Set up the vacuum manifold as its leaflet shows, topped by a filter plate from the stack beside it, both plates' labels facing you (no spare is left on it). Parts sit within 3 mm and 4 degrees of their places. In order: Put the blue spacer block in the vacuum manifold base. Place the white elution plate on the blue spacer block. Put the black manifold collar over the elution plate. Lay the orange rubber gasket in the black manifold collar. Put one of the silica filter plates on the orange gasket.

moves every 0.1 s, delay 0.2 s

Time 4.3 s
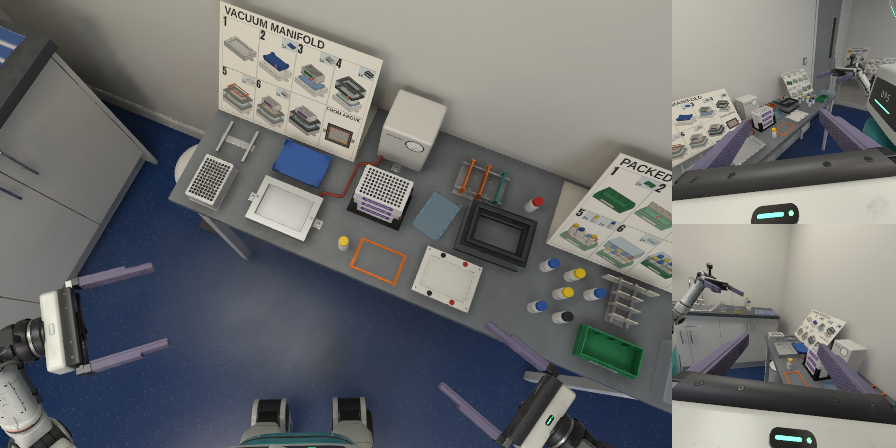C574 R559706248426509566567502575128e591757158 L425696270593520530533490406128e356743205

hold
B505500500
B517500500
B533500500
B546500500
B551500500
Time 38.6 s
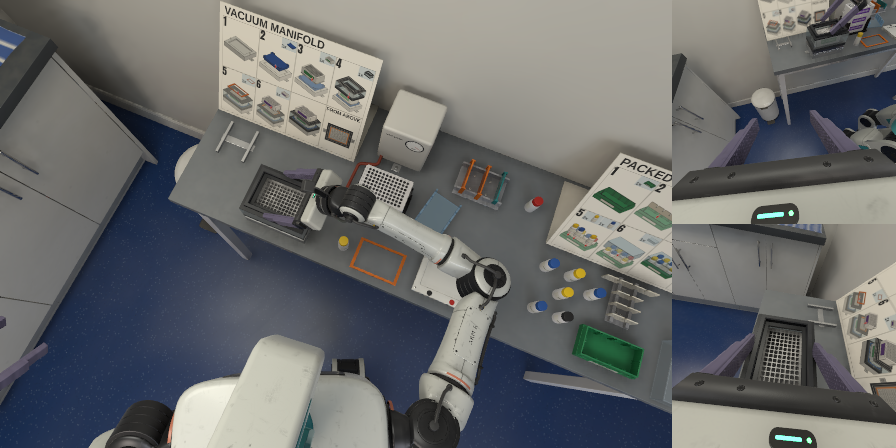C574 R466758341431565530539499592108e577725282 L348726259535570562587500451095e359730174

hold
hold
R500499499500500500500
hold
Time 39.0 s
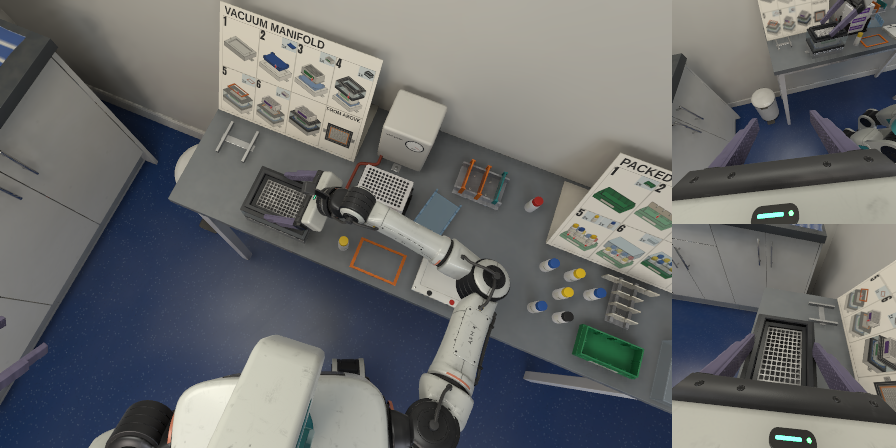C574 R466759342430565530539500592108e577726282 L348726259535570562587500451095e359730174

hold
R500501500500500500514
hold
hold
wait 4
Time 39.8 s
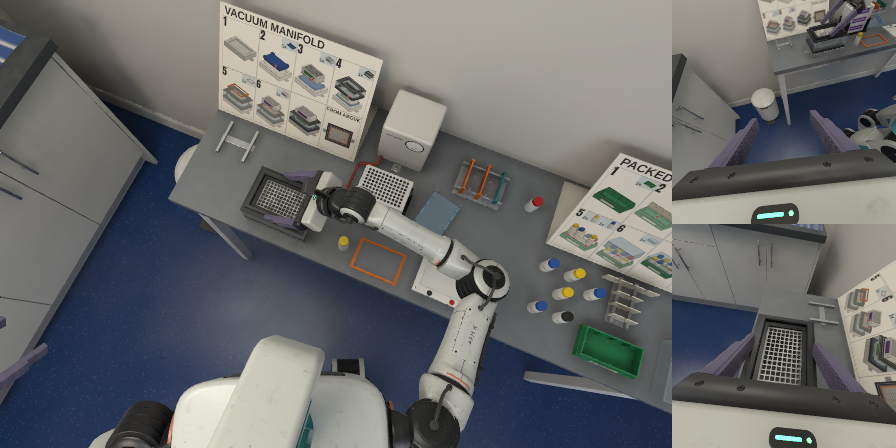C574 R466759341430565530539500592108e576726282 L348726259535570562587500451095e359730174

hold
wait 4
R501500500
hold
hold
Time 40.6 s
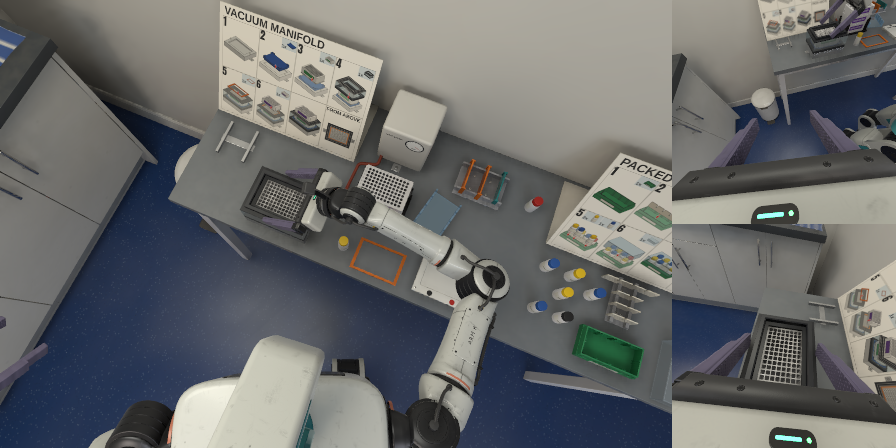C574 R466759341430565530539500592122e577726282 L348726259535570562587500451095e359730174

hold
R506490497
R514481494500500500486
R525482488
R534489482500500499469
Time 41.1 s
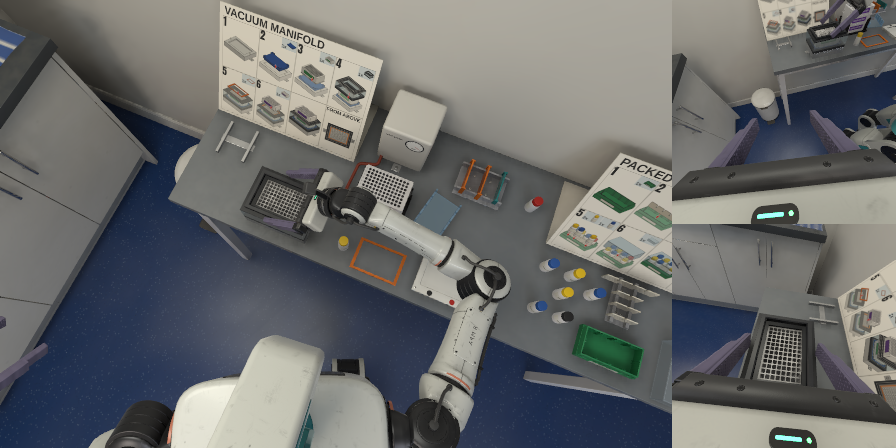C574 R468757340430565530539500592122e580724281 L348726259535570562587500451095e359730174

R541496478
R545499477499499500465
R546503476499499500500
R546506475499500499483e536491460
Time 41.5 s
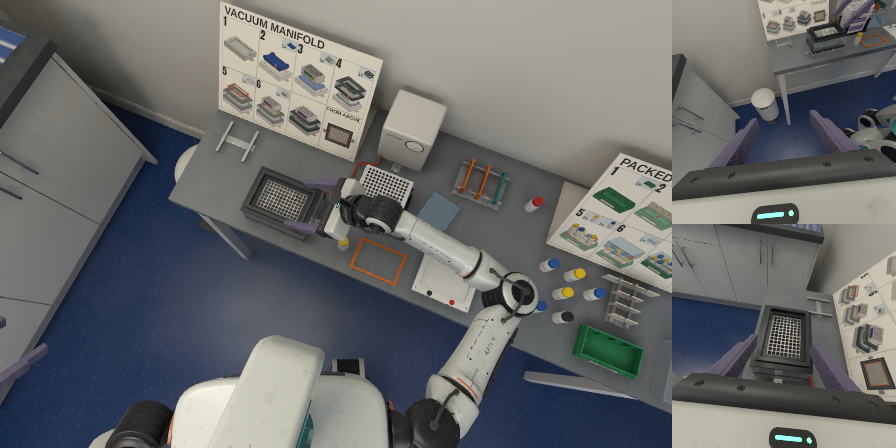C574 R482752333431566531540499592091e590722273 L348726259535570562587500451095e359730174

R545508475
R545510476499499500485
R545513476499499500500
R545513476500500499496
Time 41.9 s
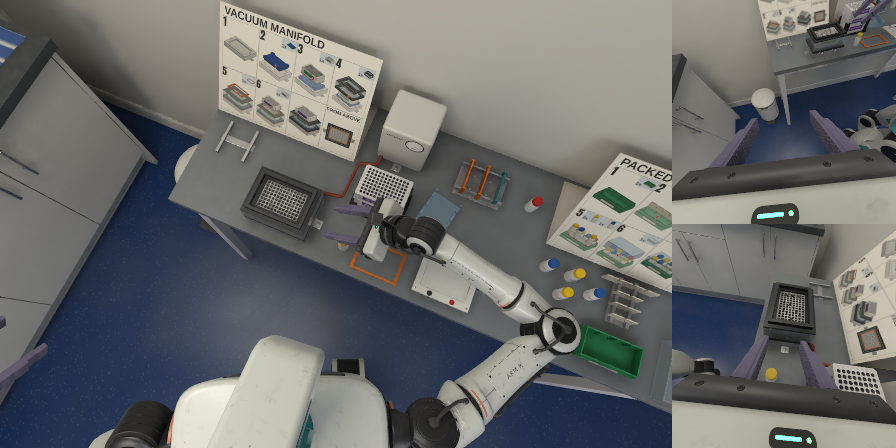C574 R504755321431566530540500592047e609718250 L348726259535570562587500451095e359730174

R544514476
R543515477
R541516478
R536516481499500499500
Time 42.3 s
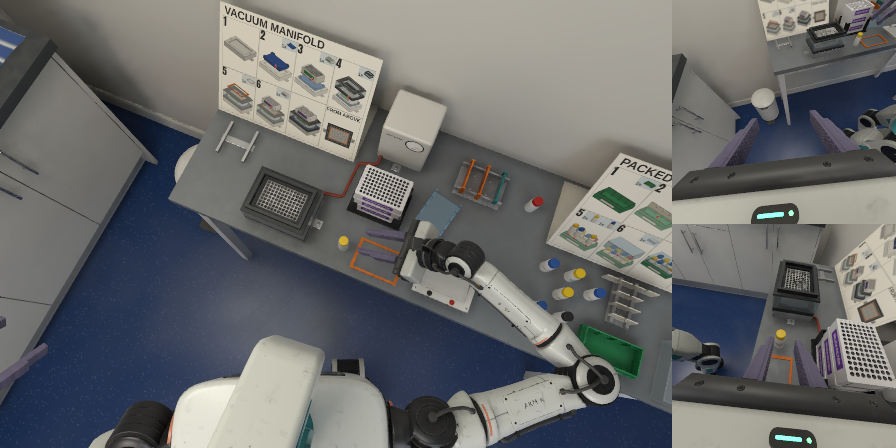C574 R524761310432567530540499592038e617709228 L348726259535570562587500451095e359730174

R524519488
R511521494
R504514498
hold
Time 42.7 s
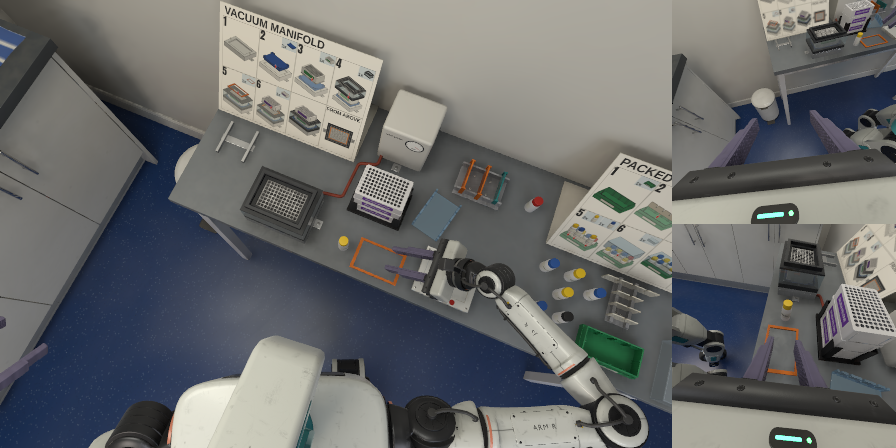C574 R537769303432567530540499592038e618703219 L348726259535570562587500451095e359730174

hold
R500500500
hold
hold
hold
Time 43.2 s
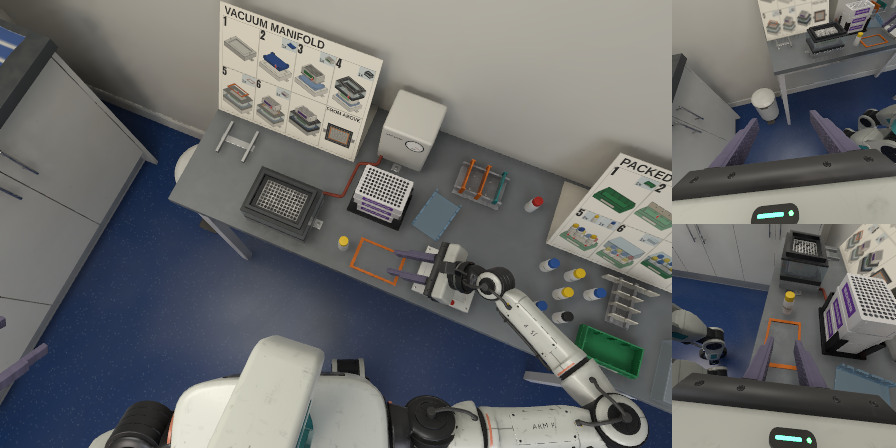C574 R537771302432567530540500592038e618704219 L348726259535570562587500451095e359730174

R493508503
R486517506
R482522507499500500500
R482522507
R486518506
